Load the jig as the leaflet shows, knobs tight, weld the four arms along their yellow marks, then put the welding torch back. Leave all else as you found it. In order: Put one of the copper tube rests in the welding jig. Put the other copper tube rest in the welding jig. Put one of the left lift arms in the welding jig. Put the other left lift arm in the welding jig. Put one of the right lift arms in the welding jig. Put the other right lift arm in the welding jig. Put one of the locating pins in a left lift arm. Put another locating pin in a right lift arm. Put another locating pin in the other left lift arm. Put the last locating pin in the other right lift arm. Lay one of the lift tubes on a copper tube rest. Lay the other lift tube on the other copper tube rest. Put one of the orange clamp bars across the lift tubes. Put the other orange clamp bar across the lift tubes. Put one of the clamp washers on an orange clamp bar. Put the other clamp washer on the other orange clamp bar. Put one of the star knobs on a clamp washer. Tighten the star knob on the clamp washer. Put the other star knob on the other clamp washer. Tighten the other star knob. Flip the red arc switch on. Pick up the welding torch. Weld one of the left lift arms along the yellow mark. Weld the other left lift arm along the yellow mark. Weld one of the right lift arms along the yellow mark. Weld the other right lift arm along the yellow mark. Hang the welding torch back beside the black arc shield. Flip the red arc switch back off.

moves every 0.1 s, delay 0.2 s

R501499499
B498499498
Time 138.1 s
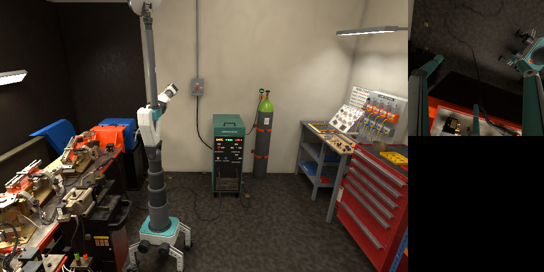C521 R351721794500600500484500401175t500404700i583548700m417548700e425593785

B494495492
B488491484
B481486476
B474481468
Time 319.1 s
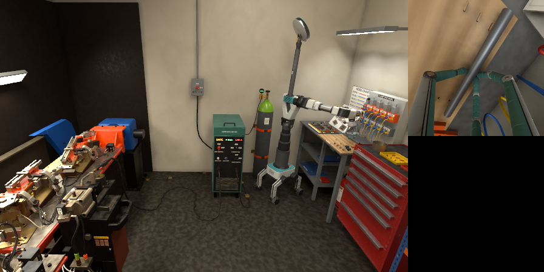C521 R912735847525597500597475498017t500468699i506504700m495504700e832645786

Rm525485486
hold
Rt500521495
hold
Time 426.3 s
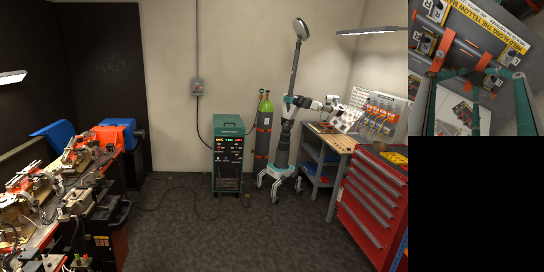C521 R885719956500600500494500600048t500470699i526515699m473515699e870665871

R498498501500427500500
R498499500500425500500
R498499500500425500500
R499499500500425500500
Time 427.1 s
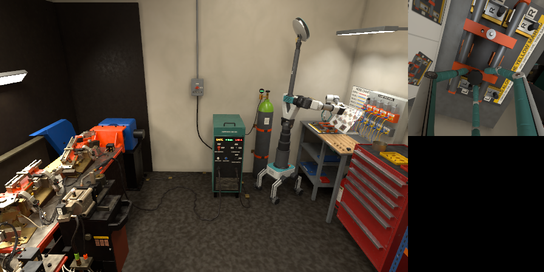C521 R885719956500600500400500497048t500470699i526515699m473515699e871659869

R498499500500424500500
R498499501500425500500
R498498501501425500500
R499498501501425500500
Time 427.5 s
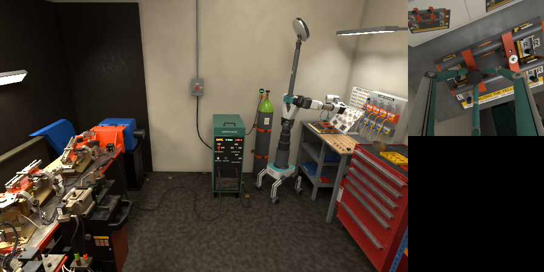C521 R885719956500600500435500424048t500470699i526515699m473515699e871657869

R499498500501425500500
R499499500500425500500
R499499500500425500500
R499499500500424499500
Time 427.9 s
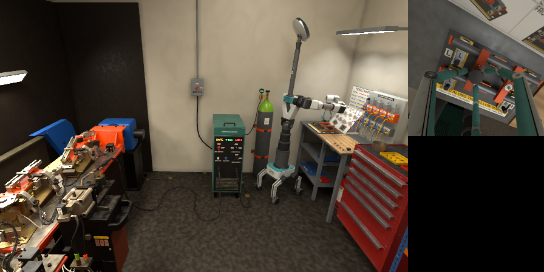C521 R885719956499600501511501401048t500470699i526515699m473515699e872655869

R499499501500424500500
R498499500500424500500
R498499501500425500500
R498499501500425500500
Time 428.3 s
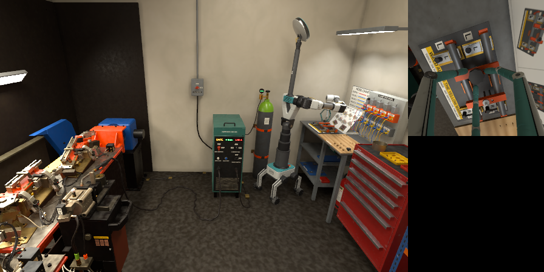C521 R885719956500600500581500442048t500470699i526515699m473515699e872653869

R499499500500425500500
R499499500500425500500
R499498500500425500500
R499498501500425500500
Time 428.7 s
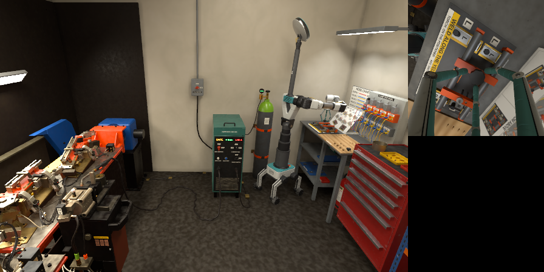C521 R885719956499600500598501520048t500470699i526515699m473515699e872652869

R498498501500437500500
R498499501500459500500
R498499500500480500500
hold
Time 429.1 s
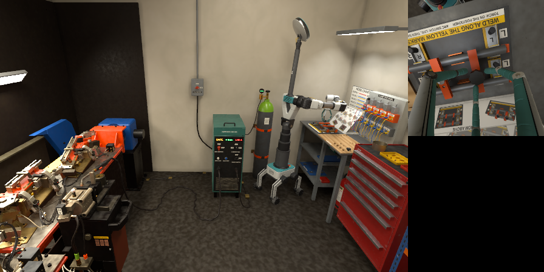C521 R885719956500600500562501578048t500470699i526515699m473515699e872651869

R499499500
hold
hold
Rt500502500i498499500m502499500
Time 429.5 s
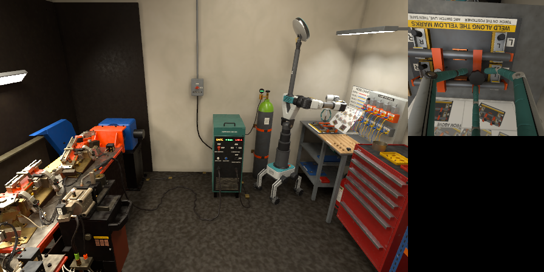C521 R885719956500600500547501588048t500470699i526515699m473515699e872651869

Rt500504500i496498500m504498500
Rt500504500i496498500
Rt500504500i496498500m504498500
Rt500504500i497498500m503498500
Rt500504500i496498500m499501500
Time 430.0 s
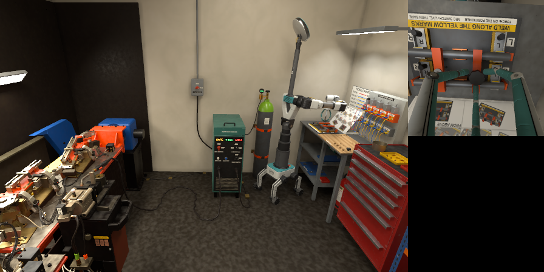C521 R885719956500600500547501588039t500475699i522513699m477513699e872651869

Rt500504500i501500500m499501500
Rt500504499i494496498m506497498
Rt500512496i482489494m518490495
Rt500517494i476486491m524486492
Rt500520493i473484489m526485490
Ri473484489m527485490
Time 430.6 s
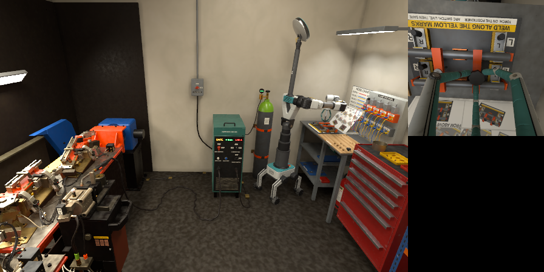C521 R885719956500600500548501588033t500480698i520511699m478512699e872651869

R499498500500503500500t500520493i472484489m528484490
R499498500500522500500m528484489
R499498500500545500500t500521493i470484488m529483489
R499498500500563500500
R499498500500572500500t500522492i468484487m528481488
R499498500500574500500t500524491i465483485m530479487
